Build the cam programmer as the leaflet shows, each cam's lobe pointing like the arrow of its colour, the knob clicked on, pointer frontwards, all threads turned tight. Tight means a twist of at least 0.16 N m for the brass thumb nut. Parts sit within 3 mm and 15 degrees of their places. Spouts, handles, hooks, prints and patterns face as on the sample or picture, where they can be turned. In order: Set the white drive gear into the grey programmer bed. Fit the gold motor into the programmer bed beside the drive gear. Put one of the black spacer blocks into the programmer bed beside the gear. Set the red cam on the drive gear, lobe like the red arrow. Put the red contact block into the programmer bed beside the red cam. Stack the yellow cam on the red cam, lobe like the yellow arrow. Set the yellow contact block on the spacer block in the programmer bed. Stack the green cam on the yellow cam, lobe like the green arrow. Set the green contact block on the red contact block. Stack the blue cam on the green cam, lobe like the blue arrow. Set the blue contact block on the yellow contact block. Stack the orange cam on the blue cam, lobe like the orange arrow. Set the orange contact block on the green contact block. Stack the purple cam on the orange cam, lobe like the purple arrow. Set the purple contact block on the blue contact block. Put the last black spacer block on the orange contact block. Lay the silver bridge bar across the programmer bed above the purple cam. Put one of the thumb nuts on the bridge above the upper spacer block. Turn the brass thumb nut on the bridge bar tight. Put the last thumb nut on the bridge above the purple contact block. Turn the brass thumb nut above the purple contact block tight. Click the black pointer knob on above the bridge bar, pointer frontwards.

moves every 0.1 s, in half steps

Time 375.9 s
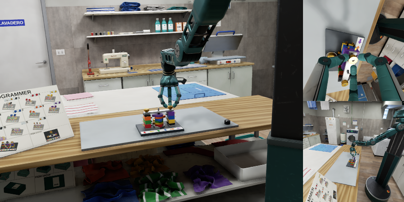C514 R518589575500596471499471404028t500478652i519511652m480511652e534519511

R502500499501496502500t500503499i496498498m504498499
R503500498500526500500t500510496i487492494m513493494
R503500498500552500500t500512494i484491491m515492492
R503500496500580500500t500508496i490494495m509495495
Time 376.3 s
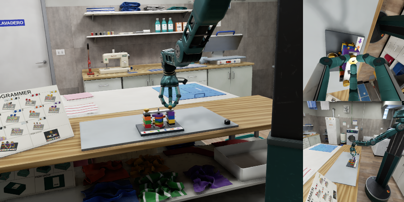C514 R519589575495596472484471406018t500481652i514508651m486508650e534520511

R503500496500600500500t500506497i495497497m504498498
R503502496500608500500t500504498i500500501m500500501
R503502496500610500500t500506498i499499500m501499500
R502504495499610498500t500507497i498498499m502498499
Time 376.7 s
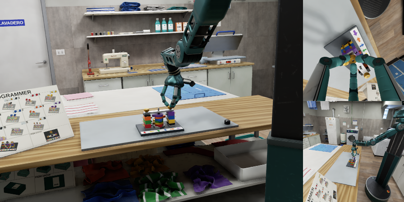C514 R519589575476596484422471445016t500481651i513507650m487508650e534520510

R500504496499610498500i494496497m505497497
R500504496499610498500t500508497i492496497m507496497
R500504496500610500500t500509496i491495496m508496496
R498504497498610501500t500510496i490494495m509495496
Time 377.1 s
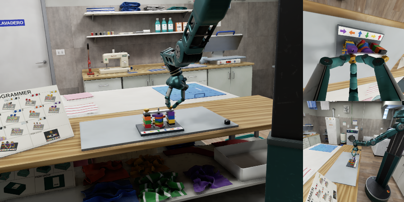C514 R519589574472596507407471521016t500482651i513507650m487508650e534521510

R498504497498610501500i491495496
R496504497498608501500t500508497i492496497m507496497
R496504497498608501500t500507497i493496497m506497497
R497504499498610501500t500506498i495497498m504498498
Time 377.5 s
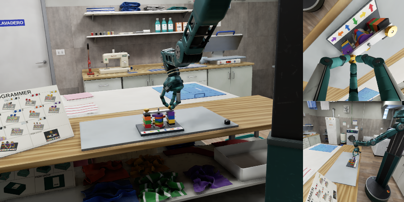C514 R519589574486596526452470583015t500482652i512507650m487508650e534521510

R496504500498610501500t500505498i496498498m503499498
R496504500498610501500t500504498i497499499m502499499
R498504501498610501500t500503499i499500500m501500500
R498504501498610501500
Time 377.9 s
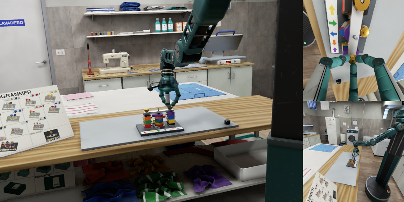C514 R518589574509596528529471591016t500481652i513507650m487508650e534520511

R499504503499610503500
R499504503501610502500i499500500m499501501
R499504503501610502500t500502499
R502504503501610502500i500501500m498502501
